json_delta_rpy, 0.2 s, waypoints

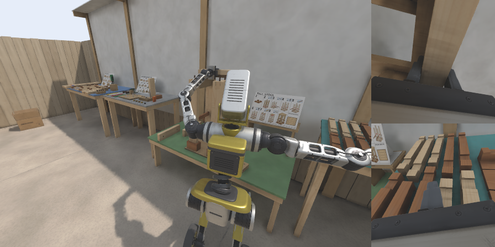R 390 -768 445, 93 -2 -38, 1 -100 7, 0. L 702 248 762, 97 -25 0, 0 0 100, 38. Base. Camera -752 -88 870, 84 38 -38, 41 -91 -1

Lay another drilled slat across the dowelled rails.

{"right": {"position": {"x": -0.4, "y": -0.2, "z": 0.1}}, "left": {"position": {"x": -1.0, "y": -0.5, "z": -4.2}, "rotation": {"roll": 0.0, "pitch": -0.3, "yaw": 0.1}, "grip": 0.25}}
